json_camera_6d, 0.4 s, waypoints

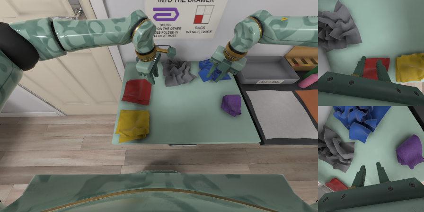R 240 -128 532, -13 43 89, 85 52 -12, 31. L -21 -122 524, 15 44 89, -36 86 -36, 31. Base. Head 0 60. Camera 1271, 0 -50 -87
{"right": {"position": [0.240, -0.128, 0.532], "rotation": [0.515, -0.739, 0.435, 0.847, 0.518, -0.122], "gripper": 0.031}, "left": {"position": [-0.021, -0.122, 0.524], "rotation": [0.920, 0.265, -0.290, -0.362, 0.860, -0.361], "gripper": 0.031}, "base": [0.000, 0.000, 0.000], "head": [-0.001, 1.052]}

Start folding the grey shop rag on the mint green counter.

{"right": {"position": [0.256, -0.147, 0.543], "rotation": [0.562, -0.712, 0.422, 0.818, 0.556, -0.150], "gripper": 0.034}, "left": {"position": [-0.014, -0.116, 0.522], "rotation": [0.815, 0.437, -0.380, -0.549, 0.791, -0.271], "gripper": 0.034}, "base": [0.000, 0.000, 0.000], "head": [-0.001, 1.053]}
